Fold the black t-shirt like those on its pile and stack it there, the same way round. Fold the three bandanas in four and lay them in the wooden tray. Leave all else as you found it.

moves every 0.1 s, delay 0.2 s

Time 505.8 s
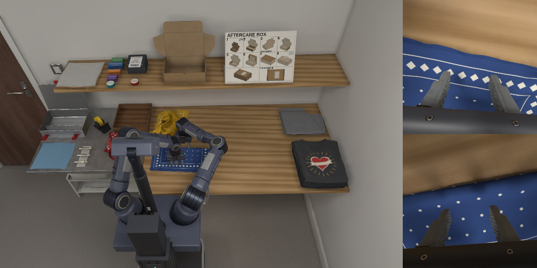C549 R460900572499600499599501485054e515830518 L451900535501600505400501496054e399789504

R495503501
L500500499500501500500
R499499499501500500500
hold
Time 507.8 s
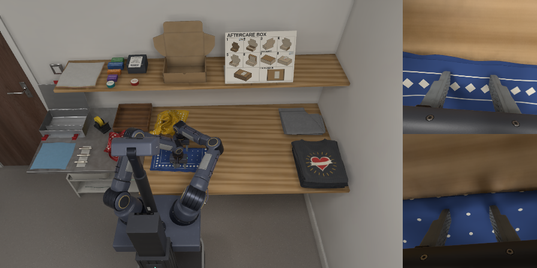C549 R457910573500600497600500494054e511837520 L454910536500600503400500506054e403797509

R499500499 L499500499
R499501499 L499502499
R500502499 L499503499
R500503499 L499503499
R500503499 L500502499
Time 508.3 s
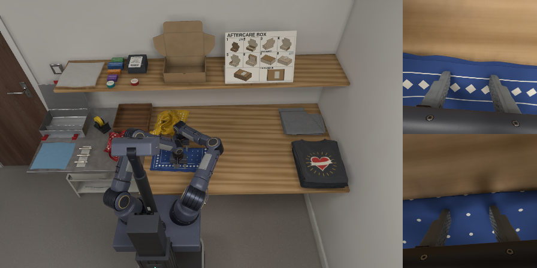C549 R457910573500600497600500494054e511837520 L454911536500600503400500506054e404797509

R499503499 L499503499
hold
L499502499
hold
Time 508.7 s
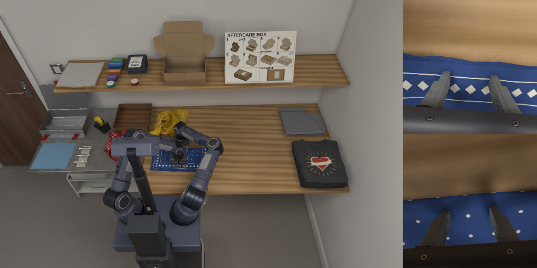C549 R457911573500600497600500494054e511837520 L454911536500600503400500506054e404797509

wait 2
R499503499500500500493 L500502499500500500493
R499502499
hold
R500502499499500501504 L499502499500500500504
hold
R500502499500500500500
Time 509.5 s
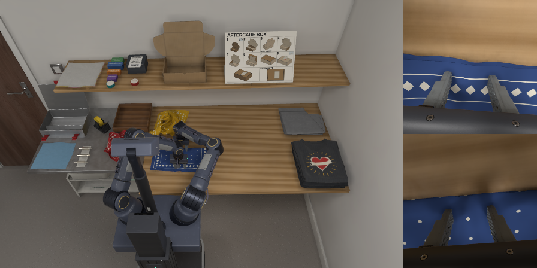C549 R457911573500600498600500494048e511837520 L454911536500600503400500506048e404797509

R500502499500500500493 L499502499500500500492
hold
hold
R499502498500500500500
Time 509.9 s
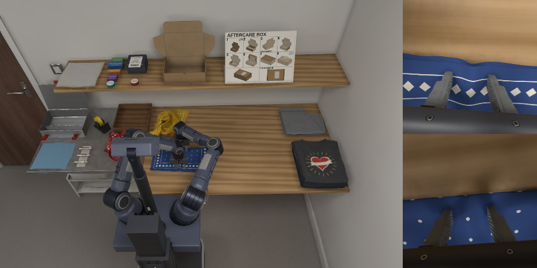C549 R457911573499600497600500494047e511837520 L454911536500600503400500506048e404797509

hold
hold
R499502499500500500493 L499502499500500500493
hold
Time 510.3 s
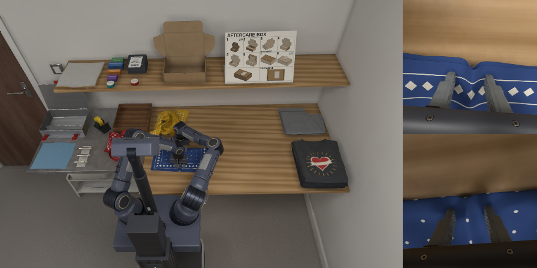C549 R457911573500600497600500494041e511837520 L454911536500600503400500506040e404797509

hold
hold
R500503499499500500492 L499502499500500500493
hold
R500502498
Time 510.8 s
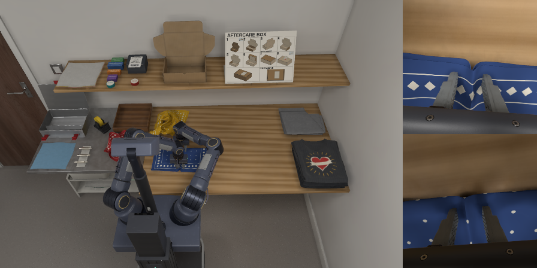C549 R457911573500600498600500494034e511837520 L454911536500600503400500506034e404798509

hold
R500502499500500500493 L499502499501500500492
hold
L499503499500500500500
